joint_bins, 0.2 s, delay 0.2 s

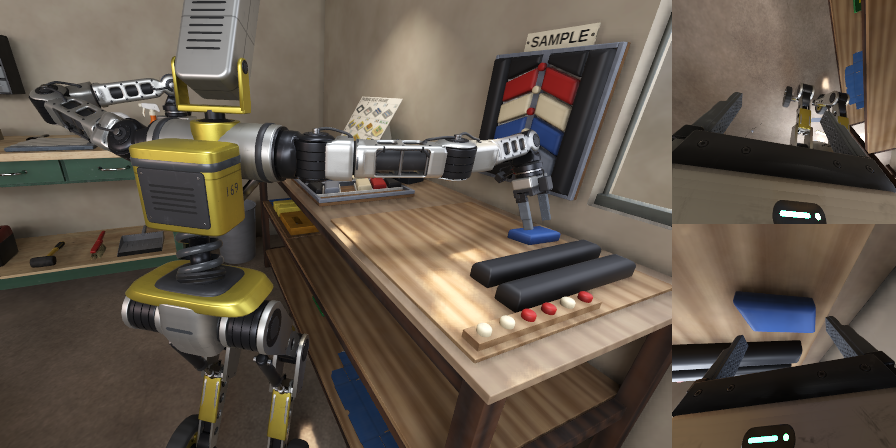R joints 91 79 -85 39 -118 93 -92, 278 -777 64, -26 -31 -91, 77 -63 0, 110. L joints 146 75 -122 128 -65 100 -129, 302 296 158, 0 0 -100, 0 -100 0, 110. Torso joints 332. Base. Camera -599 -400 364, 90 18 -39, 21 -98 3

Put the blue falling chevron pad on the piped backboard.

119 129 126 130 135 121 132 254 128 128 128 128 128 128 128 255 128 128 128 128
